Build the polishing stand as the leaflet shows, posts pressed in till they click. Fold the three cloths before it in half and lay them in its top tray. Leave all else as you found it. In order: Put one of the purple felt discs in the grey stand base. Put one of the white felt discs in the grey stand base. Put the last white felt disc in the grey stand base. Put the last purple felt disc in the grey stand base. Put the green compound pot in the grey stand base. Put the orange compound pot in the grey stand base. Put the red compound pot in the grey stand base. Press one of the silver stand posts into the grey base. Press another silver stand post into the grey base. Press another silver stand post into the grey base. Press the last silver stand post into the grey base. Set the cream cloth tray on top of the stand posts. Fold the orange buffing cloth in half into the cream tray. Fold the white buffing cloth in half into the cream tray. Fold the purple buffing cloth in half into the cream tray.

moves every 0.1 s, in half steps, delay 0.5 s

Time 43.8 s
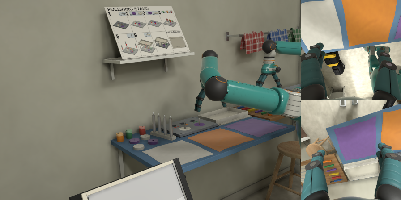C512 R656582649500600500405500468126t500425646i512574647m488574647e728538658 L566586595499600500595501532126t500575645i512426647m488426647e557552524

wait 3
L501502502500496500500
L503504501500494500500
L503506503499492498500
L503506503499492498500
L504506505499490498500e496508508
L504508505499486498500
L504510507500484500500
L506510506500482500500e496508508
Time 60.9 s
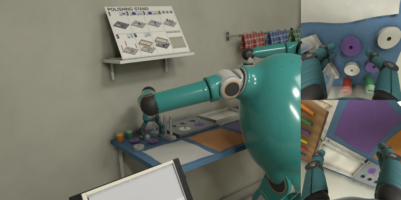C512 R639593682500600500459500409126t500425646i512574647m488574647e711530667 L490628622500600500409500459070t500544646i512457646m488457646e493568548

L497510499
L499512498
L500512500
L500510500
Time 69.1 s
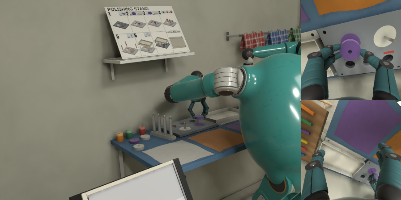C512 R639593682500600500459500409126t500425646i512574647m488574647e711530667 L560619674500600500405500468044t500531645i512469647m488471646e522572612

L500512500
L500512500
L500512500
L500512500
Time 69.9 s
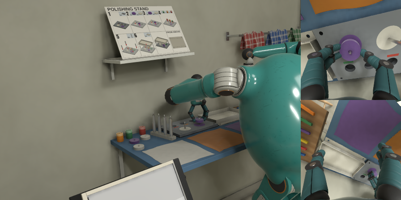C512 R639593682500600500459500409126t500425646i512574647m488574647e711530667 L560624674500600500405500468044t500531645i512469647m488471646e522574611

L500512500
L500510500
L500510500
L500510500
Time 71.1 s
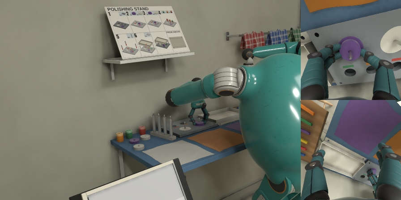C512 R639593682500600500459500409126t500425646i512574647m488574647e711530667 L560629675500600500405500468044t500531645i512469646m488471646e523576611

Lt500501500i500499500m500499500
Lt500502500i500498500m500498500
Lt500503500i500497500m500497500
Lt500504500i500496500m500496500
Lt500512500i500489500m500489500
Lt500515499i500489500m500488500
Lt500515499m500490500
Lt500506500i500495500
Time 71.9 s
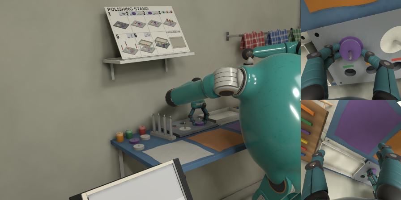C512 R639593682500600500459500409126t500425646i512574647m488574647e711530667 L560629674500600500405500468049t500534645i512467647m488469646e523576611

Lt500499500i500498500
hold
Lt500497500
hold
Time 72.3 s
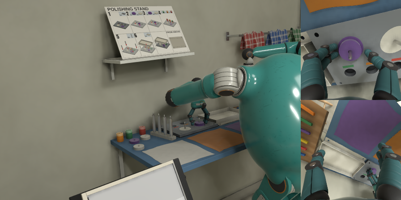C512 R639593682500600500459500409126t500425646i512574647m488574647e711530667 L560629674500600500405500468070t500545645i512458647m488459646e523576611

hold
L500490500
L500480500
L500464500
L497452499
L495438491
L494436481
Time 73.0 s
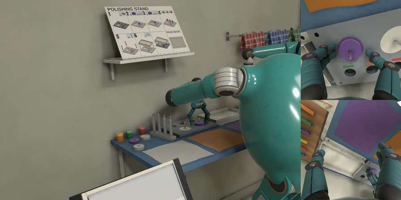C512 R639593682500600500459500409126t500425646i512574647m488574647e711530667 L560629674500600500405500468074t500546645i512455647m488456646e523576611

L485454461
L478478440e453474461
L474492431e447476450
L474496429
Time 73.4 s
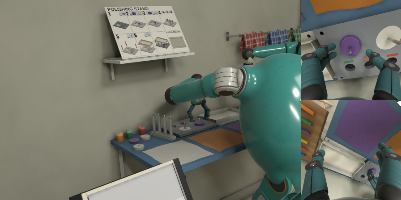C512 R639593682500600500459500409126t500425646i512574647m488574647e711530667 L560621674500600500405500468074t500546645i512455647m488456646e522573612

L474502429
L472500429
L474500429
L474500429
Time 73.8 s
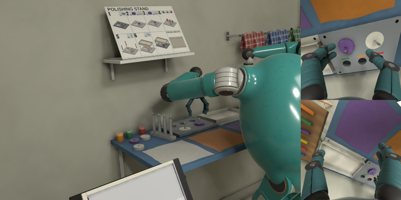C512 R639593682500600500459500409126t500425646i512574647m488574647e712530667 L557612666500600500405500468074t500546645i512455647m488455646e515568607

L473500427
L472500429
L471500432
L466502431
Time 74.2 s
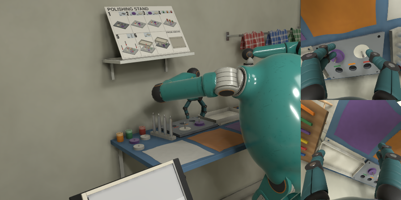C512 R639593682500600500459500409126t500425646i512574647m488574647e712530667 L551611651500600501405500468074t500546645i512455647m488455646e505566594

L456502439
L446504447499498498500
L440504455
L439506457
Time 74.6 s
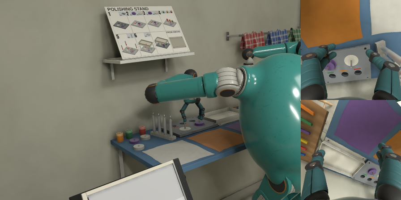C512 R639593682500600500459500409126t500425646i512574647m488574647e712530667 L546611635500600501405500468074t500546645i512455647m488455646e497563580

L437506458
L435506459
L433504459
L432506462501498502500
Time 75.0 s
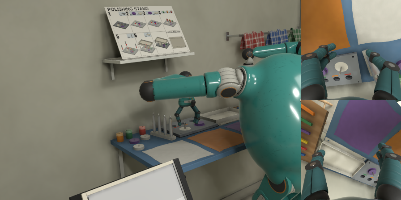C512 R639593682500600500459500409126t500425646i512574647m488574647e712530667 L537612622500600500405500468074t500546645i512455647m488455646e492555562

L431506471501496502500
L428508480500492500500
L425508490500490500500
L422508495500488500500
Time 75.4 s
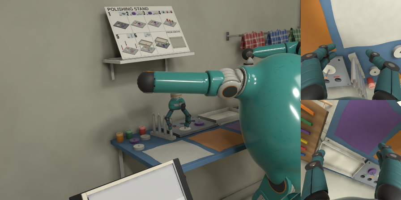C512 R639593682500600500459500409126t500425646i512574647m488574647e712530667 L523613613500600500405500468074t500546645i512455647m488455646e492542546

L423508497498488501500
L423506499499488503500
L423508499501488502500
L425510498500488500500
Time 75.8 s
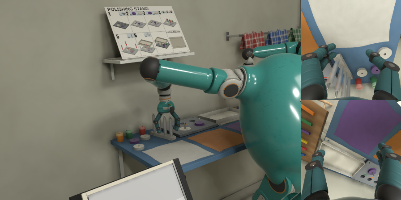C512 R639593682500600500459500409126t500425646i512574647m488574647e712530667 L508614606500600500406500465074t500546645i512455647m488455646e496529538

L427514497500488500500
L430520499501488502500
L449538498501490502500
L470554500
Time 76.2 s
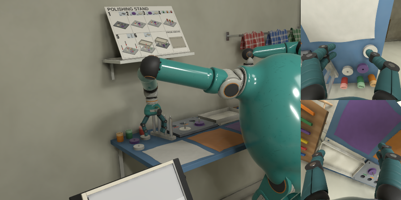C512 R639593682500600500459500409126t500425646i512574647m488574647e712530667 L492616606500600500410500457074t500546645i512455647m488455646e496529538

L487556500
L496546499
L500532500
L502520499
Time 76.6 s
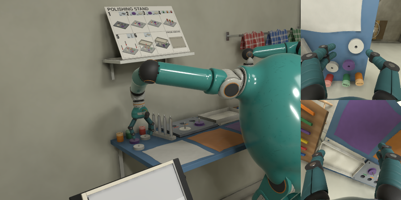C512 R639593682500600500459500409126t500425646i512574647m488574647e712530667 L476618605500600500414500449074t500546645i512455647m488455646e495533539

L502510499
hold
hold
Lt500495500i500504500m500504500
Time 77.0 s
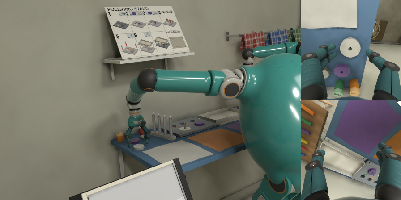C512 R639593682500600500459500409126t500425646i512574647m488574647e712530667 L472629605500600500415500447074t500546645i512455647m488455646e493542541

Li500505500m500505500
Lt500495500i500505500m500505500
Lt500495500i500505500m500505500
Lt500495500i500505500m500505500
Lt500495500i500505500m500505500
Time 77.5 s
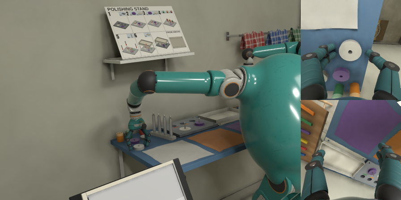C512 R639593682500600500459500409126t500425646i512574647m488574647e712530667 L472632605500600500415500448074t500546645i512455647m488455646e493543541

Lt500495500i500505500m500505500
Lt500495500i500505500m500505500
Lt500496500i500505500m500505500
Lt500495500i500505500m500505500
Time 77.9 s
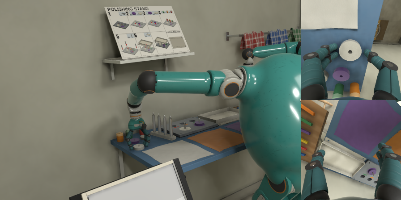C512 R639593682500600500459500409126t500425646i512574647m488574647e711530667 L472632605500600500415500447063t500541645i512460647m488460646e493543541

Lt500500501i500501500m500500501
Lt500497500i500502500m500502500
Lt500493499i500505499m500505499
Lt500491498i500507499m500507499
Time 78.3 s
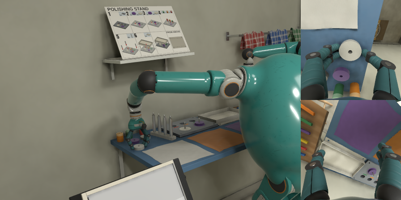C512 R639593682500600500459500409126t500425646i512574647m488574647e711530667 L472632605500600500415500447052t500535645i512466647m488466646e493543541

Lm500506499
Lt500490498i500508499m500508499
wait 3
L500490500
L500478500
